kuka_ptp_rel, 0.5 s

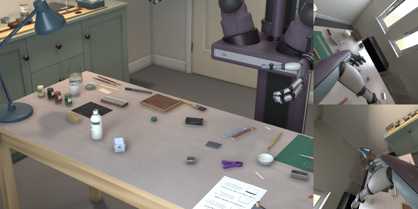R joints -12 -21 -3 142 63 -47 21, 496 -320 461, 97 15 -20, 12 -98 -14, 72, tips 15 -19 138, 15 101 141, 7 35 80, -9 32 71, -22 31 63. L joints 11 19 -24 128 126 45 -63, 578 254 263, 67 -72 -19, -61 -68 41, 114, tips 15 24 137, 21 -109 141, 4 -109 141, -13 -110 136, -28 -111 118. Torso joints 538. Camera 2007 874 889, -72 -55 -43, -61 79 -2

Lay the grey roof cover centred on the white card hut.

R: PTP_REL {A1 -3.17, A2 15.00, A3 -0.19, A4 1.94, A5 -17.12, A6 -0.38, A7 10.79}
R: GRIP(48.3)
R: SET_thumb({thumb_x 0.1, thumb_y 7.5, thumb_z 0.5})
R: SET_index({index_x 0.1, index_y -19.3, index_z -11.1})
